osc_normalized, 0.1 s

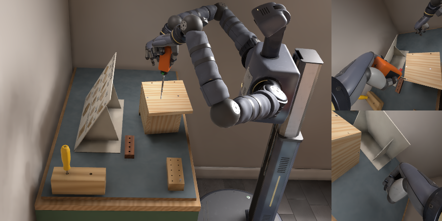R 539 -239 209, 0 0 -100, 91 42 0, 0, tips 21 44 80, 17 48 124, 7 43 74, -10 40 66, -22 39 59. L 482 169 432, 4 -12 -99, -80 60 -10, 33, tips 29 -22 124, 21 -73 126, 5 -67 124, -10 -43 56, -22 -42 51. Base. Camera 465 1508 1093, 0 -83 -55, -100 -5 8

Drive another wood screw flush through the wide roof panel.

[0.002, 0.000, -0.001, 0.000, 0.000, 0.000, 1.00, 0.000, 0.000, 0.000, 0.000, 0.000, 0.000, 0.000, 0.000, 0.000, 0.000, 0.000, 0.000, 0.000, 0.000, 0.000, 0.040, -0.155, 0.001, -0.014, -0.004, -0.003, 0.62, 0.000, 0.000, 0.000, 0.000, 0.000, 0.000, 0.000, 0.000, 0.000, 0.000, 0.000, 0.000, 0.000, 0.000, 0.000, 0.000, 0.000, 0.000]
